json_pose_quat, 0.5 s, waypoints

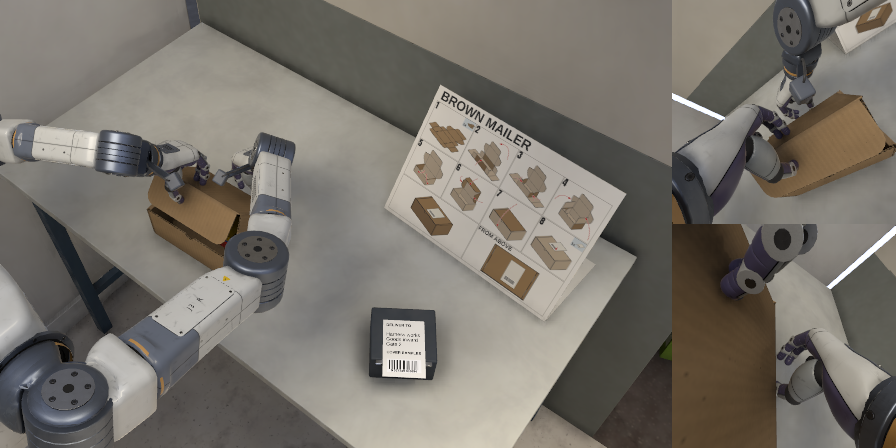R 666 91 67, 0 0 -100, 36 93 0, 34, tips 14 22 124, 24 72 126, 6 71 125, -10 40 66, -22 39 59. L 535 115 174, 7 1 -100, -99 -8 -7, 42, tips 15 -17 124, 23 -74 125, 6 -76 125, -10 -40 65, -21 -39 59. Base. Camera -1 -675 1219, 48 38 -79, 63 -78 0
{"right": {"position": [0.666, 0.091, 0.067], "rotation": [0.001, -0.181, -0.983, -0.001], "gripper": 0.034, "thumb": [0.014, 0.022, 0.124], "index": [0.024, 0.072, 0.126], "middle": [0.006, 0.071, 0.125], "ring": [-0.010, 0.040, 0.066], "little": [-0.022, 0.039, 0.059]}, "left": {"position": [0.535, 0.115, 0.174], "rotation": [0.026, -0.733, 0.679, -0.022], "gripper": 0.042, "thumb": [0.015, -0.017, 0.124], "index": [0.023, -0.074, 0.125], "middle": [0.006, -0.076, 0.125], "ring": [-0.010, -0.040, 0.065], "little": [-0.021, -0.039, 0.059]}, "base": [0.000, 0.000, 0.000]}

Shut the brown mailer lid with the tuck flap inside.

{"right": {"position": [0.666, 0.091, 0.066], "rotation": [0.001, -0.182, -0.983, -0.001], "gripper": 0.036, "thumb": [0.018, 0.020, 0.125], "little": [-0.021, 0.039, 0.059]}, "left": {"position": [0.535, 0.115, 0.158], "rotation": [0.153, -0.718, 0.665, -0.140], "gripper": 0.038, "thumb": [0.016, -0.021, 0.124], "middle": [0.006, -0.075, 0.125], "ring": [-0.010, -0.040, 0.063], "little": [-0.021, -0.040, 0.057]}}
